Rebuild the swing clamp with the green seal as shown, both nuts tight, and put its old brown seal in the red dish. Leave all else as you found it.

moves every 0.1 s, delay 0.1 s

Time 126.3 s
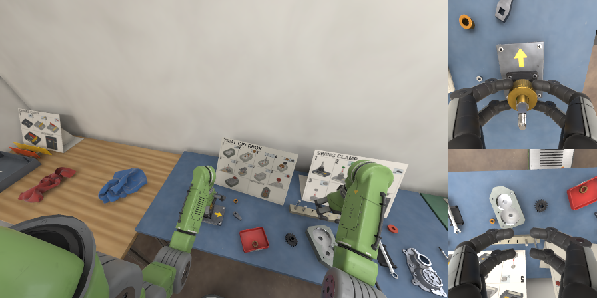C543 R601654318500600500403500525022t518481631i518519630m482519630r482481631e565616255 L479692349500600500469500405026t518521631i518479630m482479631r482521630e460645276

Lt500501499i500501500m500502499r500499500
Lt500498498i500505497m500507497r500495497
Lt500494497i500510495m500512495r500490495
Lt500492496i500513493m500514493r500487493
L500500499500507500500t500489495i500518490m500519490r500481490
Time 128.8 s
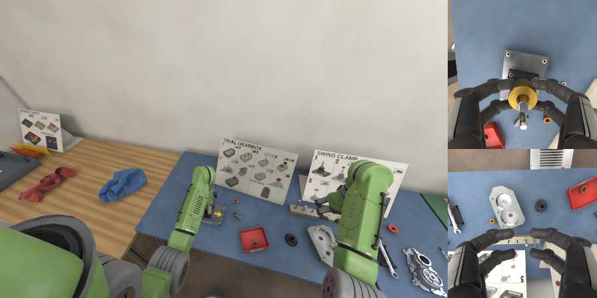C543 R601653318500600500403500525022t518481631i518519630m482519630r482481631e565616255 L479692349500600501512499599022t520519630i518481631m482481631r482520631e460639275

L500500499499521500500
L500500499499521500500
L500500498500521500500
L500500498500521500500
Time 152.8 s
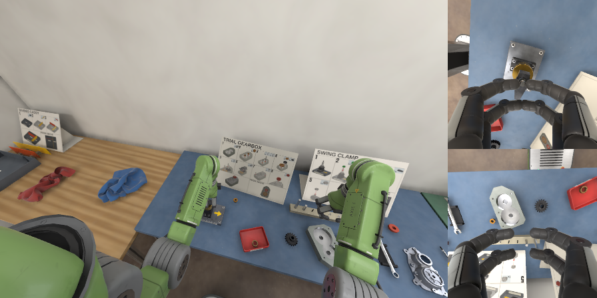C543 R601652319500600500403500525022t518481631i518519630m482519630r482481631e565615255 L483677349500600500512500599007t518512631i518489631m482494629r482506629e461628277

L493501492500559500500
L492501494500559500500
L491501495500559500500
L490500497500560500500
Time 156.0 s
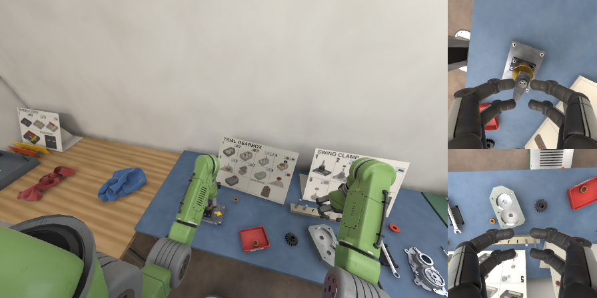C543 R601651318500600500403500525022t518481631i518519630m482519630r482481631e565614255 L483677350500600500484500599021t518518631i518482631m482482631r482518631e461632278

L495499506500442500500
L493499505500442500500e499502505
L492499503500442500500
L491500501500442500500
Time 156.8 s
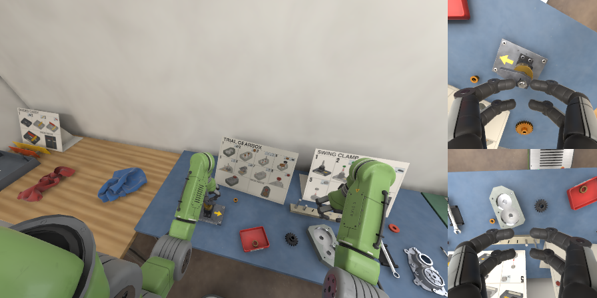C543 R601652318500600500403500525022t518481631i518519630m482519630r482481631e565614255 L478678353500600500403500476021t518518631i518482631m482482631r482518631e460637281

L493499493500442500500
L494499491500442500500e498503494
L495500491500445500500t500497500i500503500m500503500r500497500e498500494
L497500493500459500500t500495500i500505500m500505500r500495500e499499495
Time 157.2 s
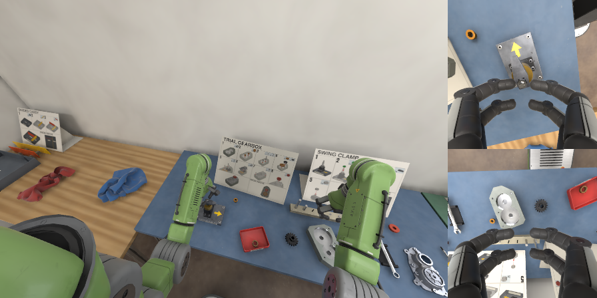C543 R601652318500600500403500525022t518481631i518519630m482519630r482481631e565614255 L475678351500600500452500412021t518518631i518482631m482482631r482518631e459640279

L499500495500474500500t500495500i500505500m500505500r500495500
L500499498500488500500t500496500i500505500m500505500r500495500
Lt500497500i500500499m500505500r500495500
L500500499500500500500t500497500i500499499m500505500r500495500
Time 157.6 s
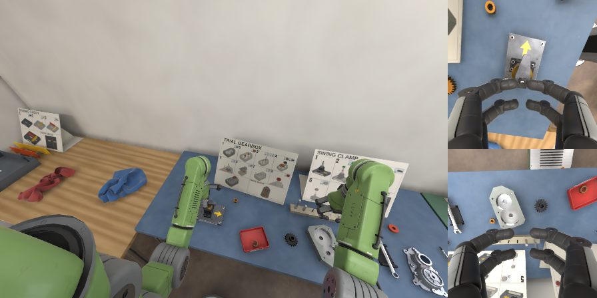C543 R601652318500600500403500525022t518481631i518519630m482519630r482481631e565615255 L474679349500600500493500400011t518513631i518486631m482487631r482513631e459641278

Lt500502500m500505500r500495500
Lm500505500r500495500
Lt500499499i500502499m500501499r500499499
Lt500495498i500506498m500504497r500496497
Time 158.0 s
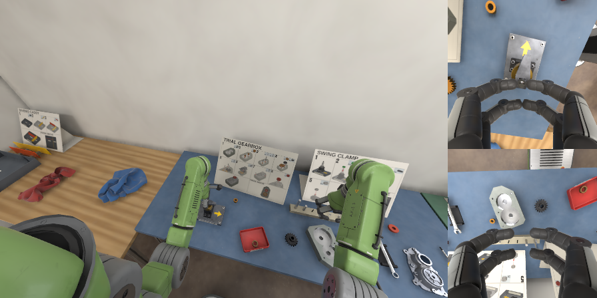C543 R601652318500600500403500525022t518481631i518519630m482519630r482481631e565615255 L475679349500600500493500400013t518514631i518485630m482493631r482507631e459641278

L499499499t500493497i500509496m500507495r500493495
Lt500494497i500509496m500508495r500492495
L499499500500507500500t500494497
L500500502500520500500
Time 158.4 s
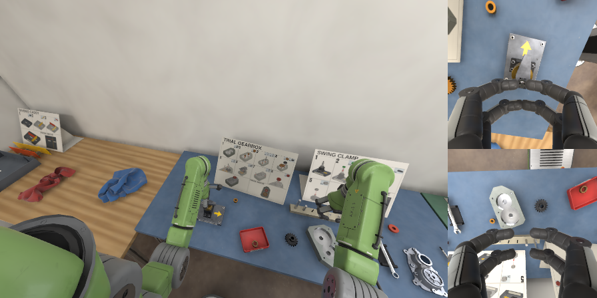C543 R601653318500600500403500525022t518481631i518519630m482519630r482481631e565615255 L474679349500600500493500400008t518511630i518487630m482494629r482506629e459641278

L501500504500536500500
L503500506500548500500i500509496
L504500506500556500500
L506500505501558500500
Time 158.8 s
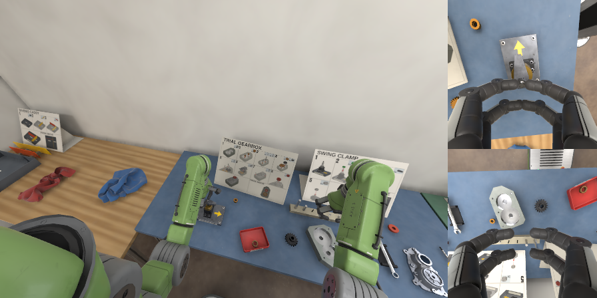C543 R601652318500600500403500525022t518481631i518519630m482519630r482481631e565615255 L475679351500600500450500413008t518511630i518487630m482494629r482506629e459639279

L507500503501558500500
L508500502500558500500
L509500500500558500500
L509500498500558500500
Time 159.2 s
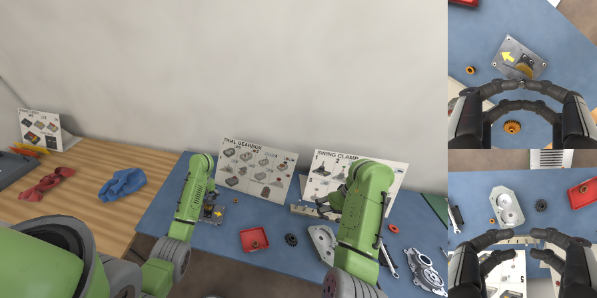C543 R601653318500600500403500525022t518481631i518519630m482519630r482481631e565615255 L478679353500600500402500478008t518511630i518487630m482494629r482506629e460636281

L509500496500558500500
L508500494500558500500
L507500492501558500500
L505500491501558500500
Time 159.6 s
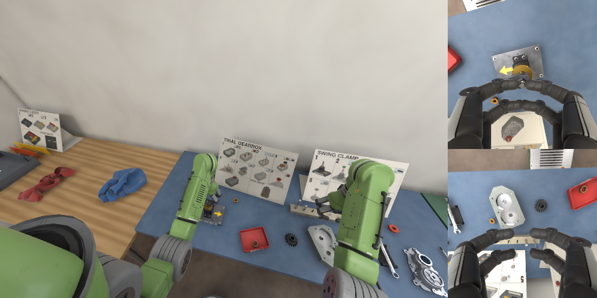C543 R601653318500600500403500525022t518481631i518519630m482519630r482481631e565615255 L481679353500600500418500557008t518511630i518487630m482494629r482506629e461633280

L504500490500558500500
L502501489500558500500
L500501489500558500500
L498501489500558500500
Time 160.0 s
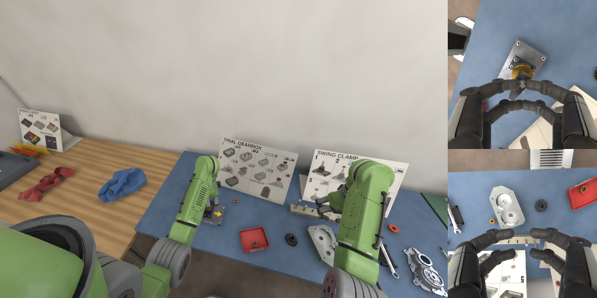C543 R601653318500600500403500525022t518481631i518519630m482519630r482481631e565615255 L483679350500600500486500599008t518511630i518488630m482494629r482506629e461631277

L496501489500558500500
L495501490500558500500
L493501491500558500500
L492501493500557500500
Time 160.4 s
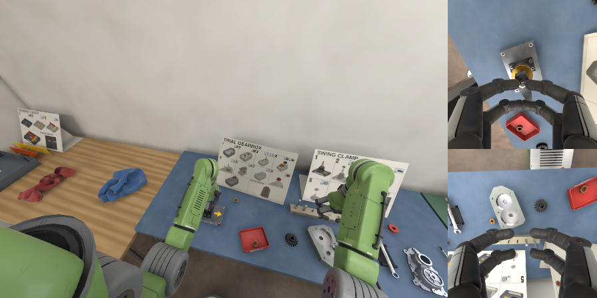C543 R601653318500600500403500525022t518481631i518519630m482519630r482481631e565615255 L482679346500600501563499577008t518511630i518488630m482494629r482506629e460628273

L491501494500558500500
L490501496500558501500
L490501498500558501500
L490501500499558500500
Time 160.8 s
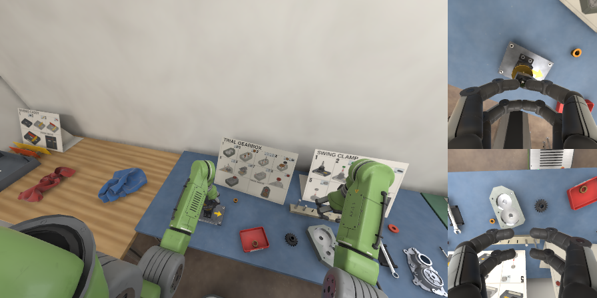C543 R601653318500600500403500525022t518481631i518519630m482519630r482481631e565615255 L479679345500600501600500506008t518511630i518488630m482494629r482506629e459625270

L492501501499549500500t500497498i500504498m500504498r500496498
L494501501500534500500t500501500i500501500m500501500r500499500
L496501500500519500500i500499500m500499500r500501500
Lt500502500i500498500m500498500r500502500
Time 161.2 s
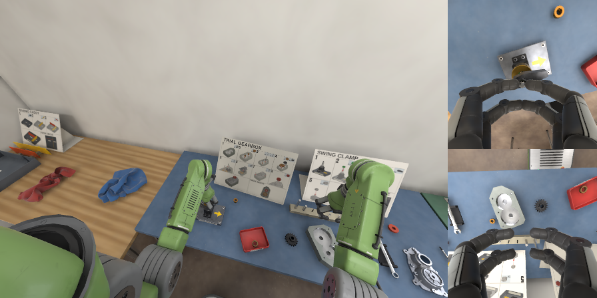C543 R601653319500600500403500525022t518481631i518519630m482519630r482481631e565615255 L477679346501600500582500442008t518512630i518487630m482494630r482506630e458622271

Lt500502500i500498500m500498499r500502499
Lt500503500i500497500m500497500r500503500
Lt500506500i500493500m500491500r500509500
Lt500504500m500491501r500509501
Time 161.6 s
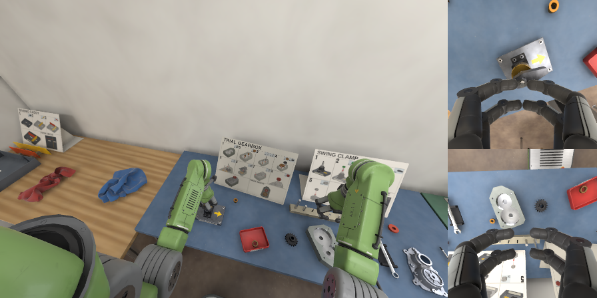C543 R601652319500600500403500525022t518481631i518519630m482519630r482481631e565615255 L476679346501600500578500437013t518514630i518485630m482492629r482509629e458622271

Li500497501
Li500501501
L501499498500493500500
L502499497500480500500i500502500m500499500
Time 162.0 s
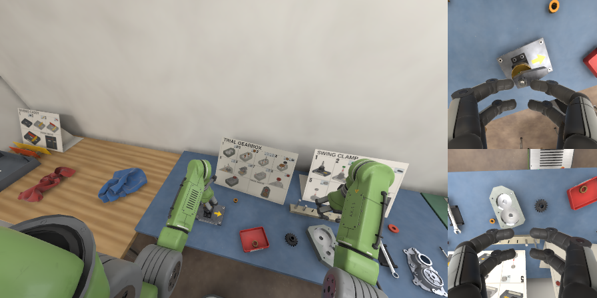C543 R601652318500600500403500525022t518481631i518519630m482519630r482481631e565615255 L476679346500600500578500437023t518518630i518480631m482483630r482517630e458622271

L505499497500464500500
L507499497500452500500
L508499498500445500500
L508500499500442500500
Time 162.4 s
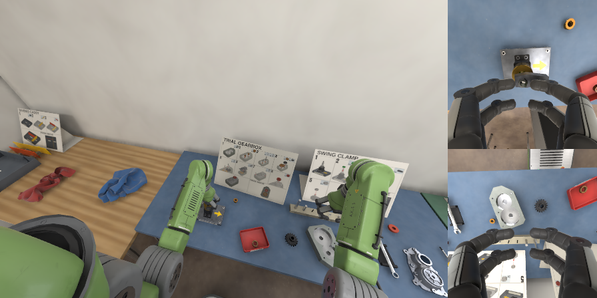C543 R601652319500600500403500525022t518481631i518519630m482519630r482481631e565615255 L478679345500600500597500477021t518518630i518482631m482482630r482517630e458624270

L508500501500441500500
L508499503500442500500
L507499504500442500500
L505499505500442500500
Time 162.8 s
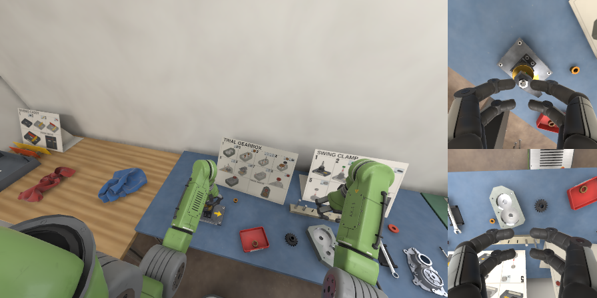C543 R601653319500600500403500525022t518481631i518519630m482519630r482481631e565615255 L481679346500600500583500556021t518518630i518482631m482482630r482518630e459628272

L503499507500442500500
L502499508500442500500
L501499508500442500500
L498500507501442500500
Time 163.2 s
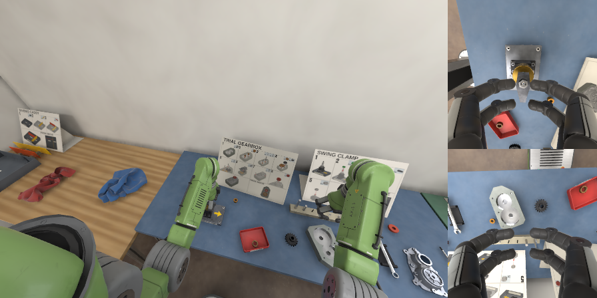C543 R601652318500600500403500525022t518481631i518519630m482519630r482481631e565615255 L483679348500600500515500599021t518518630i518482631m482482630r482518630e461631276

L496499507501442500500
L495499506500442499500
L494499506500442499500
L493500504500442500500
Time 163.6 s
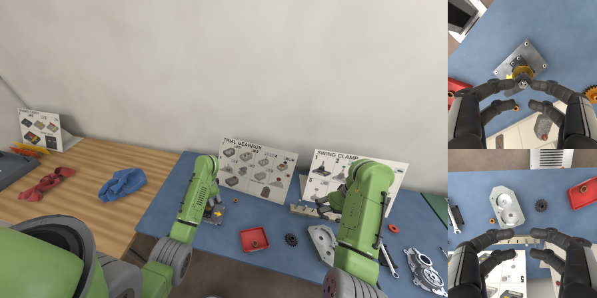C543 R601653318500600500403500525022t518481631i518519630m482519630r482481631e565615255 L482679352500600500438500578021t518518630i518482631m482482630r482518630e461634279

L491499503500442500500
L491499501500442500500
L490499499500442500500
L491500497500442500500
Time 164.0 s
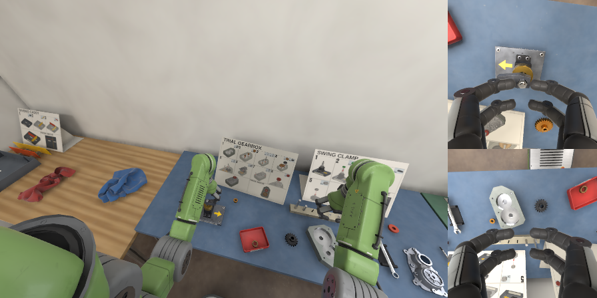C543 R601653318500600500403500525022t518481631i518519630m482519630r482481631e565615255 L479679353500600500400500507021t518518630i518482631m482482630r482518630e461637281

L491499496500442500500
L492499494500442500500
L494499493500442500500
L496500492500442499500
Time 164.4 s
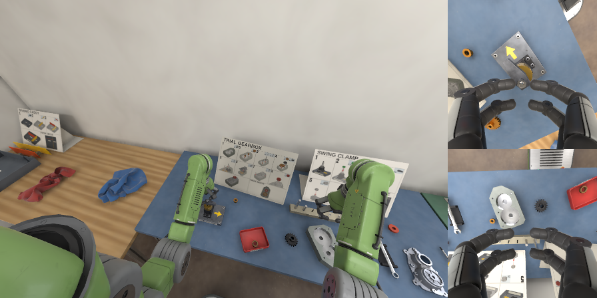C543 R601652318500600500403500525022t518481631i518519630m482519630r482481631e565615255 L476679352500600500427500431021t518518630i518482631m482482630r482518630e460640280

L497500492500451499500t500495500i500505500m500505500r500495500
L498499494500466500500
L499499496500482500500i500505500m500505500r500495500
L500499498500493500500t500497500i500505500m500505500r500495500
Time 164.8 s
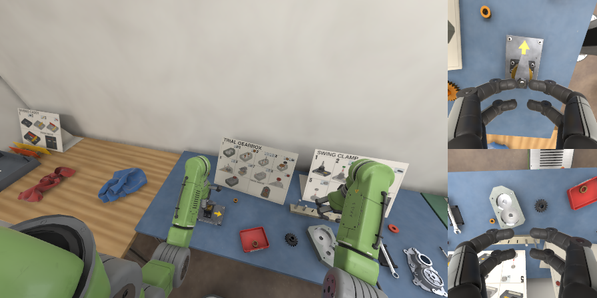C543 R601652318500600500403500525022t518481631i518519630m482519630r482481631e565615255 L474679349500600500487500401014t518515630i518485631m482485630r482514630e459643278

Lt500497500i500501499m500505500r500495500
Lt500497500i500500499m500505500r500495500
L499500499t500499500m500505500r500495500
Lt500502500m500505500r500495500
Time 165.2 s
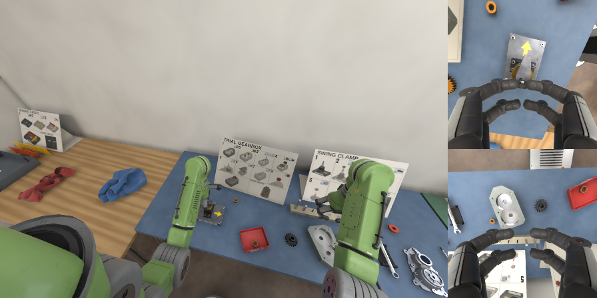C543 R601653318500600500403500525022t518481631i518519630m482519630r482481631e565615255 L475679349500600500493500400010t518512631i518486631m482491631r482509631e459643278

Lt500499500i500503499m500502499r500498499
L500499500500507500500t500497498i500506497m500504496r500496496
L500499502500521500500
L501500504500536500500t500496498i500506497m500504497r500496497
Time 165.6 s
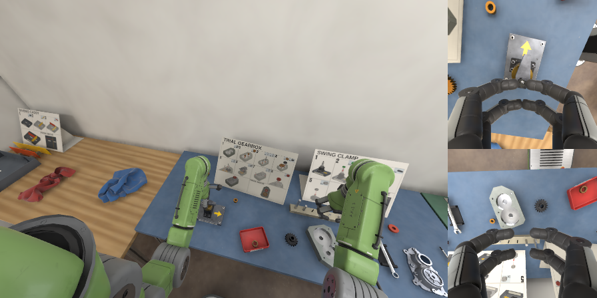C543 R601653318500600500403500525022t518481631i518519630m482519630r482481631e565615255 L474679350500600500490500401009t518511630i518487630m482493630r482506630e459643279

L502500506500548500500i500506498
L504500506500555500500m500504498r500496498
L506500505500558500500i500507497m500505498r500495498
L507500503501558500500t500496498i500508497
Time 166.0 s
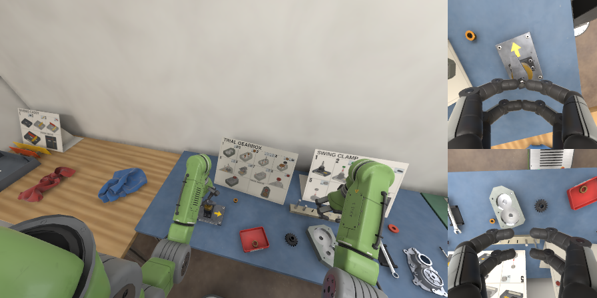C543 R601652318500600500403500525022t518481631i518519630m482519630r482481631e565615255 L476678352500600500434500425008t518511630i518487630m482494629r482506629e460640281

L508500502501558500500
L509500500501558500500t500495498i500509496m500506497r500494497
L509501498500558500500t500494497m500507496r500493496
L508501496500558500500
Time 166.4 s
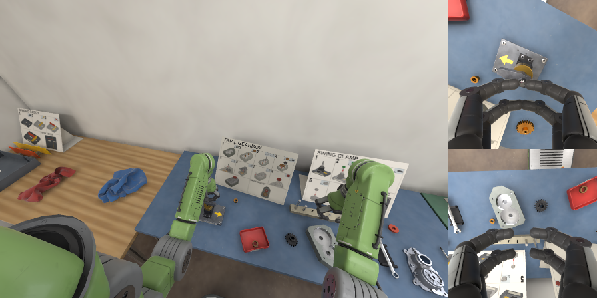C543 R601653318500600500403500525022t518481631i518519630m482519630r482481631e565615255 L479678354500600500400500498008t518511630i518487631m482494630r482506630e461637281

L507501494500558500500
L506501492501558500500
L505501491501558500500
L504501490500558500500
